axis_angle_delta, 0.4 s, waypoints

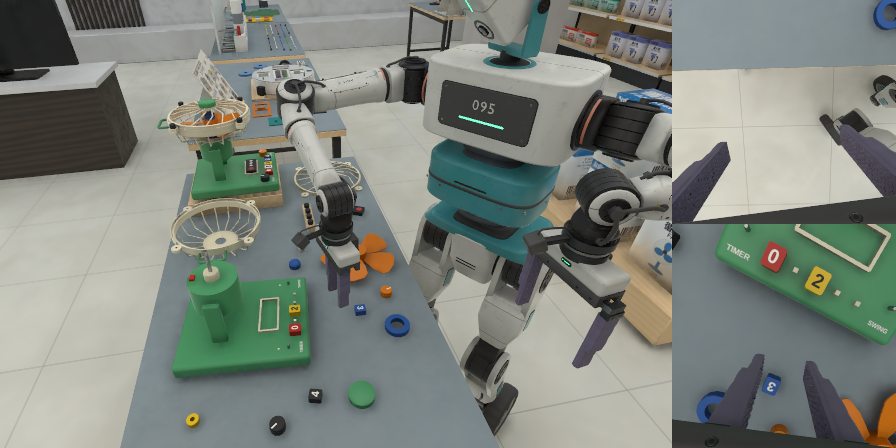R 455 -121 78, 0 0 -100, -36 -93 0, 46. L 350 285 208, 0 0 -100, -46 -89 0, 128. Base. Camera 916 352 756, -57 -58 -59, -70 71 -2

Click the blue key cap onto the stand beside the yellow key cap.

right position: -2.7 1.7 -1.2; rotation: 0.01 0.00 1.00 35.3
left position: 0.0 0.0 0.0
base: 0.0 0.0 0.0
